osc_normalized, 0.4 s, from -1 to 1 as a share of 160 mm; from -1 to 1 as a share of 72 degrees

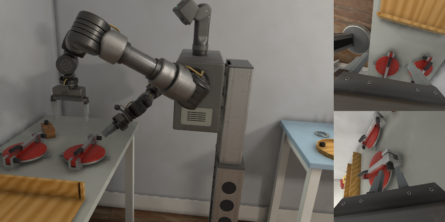R 493 -101 71, 70 44 -56, 1 -79 -61, 32. L 522 219 272, 1 0 -100, 100 0 1, 110. Base. Camera 48 1264 688, 10 -94 -33, -99 -11 4

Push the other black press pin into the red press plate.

[0.220, -0.105, 0.347, 0.160, 0.072, -0.160, 0.30, 0.000, 0.000, 0.000, 0.000, 0.000, 0.000, -1.00, 0.000, 0.000, 0.000]
